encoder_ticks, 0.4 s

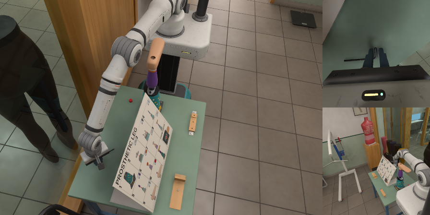R joints 16 86 47 0 47 -61, 732 -193 12, 0 0 -100, 71 -70 0, 14. Torso joints 596. Base. Camera 1109 108 1105, -56 -5 -82, -19 98 6
2230,3022,2583,2045,2588,1351,14,596,0,0,2048

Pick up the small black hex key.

2230,3021,2586,2045,2587,1351,0,596,0,0,2048
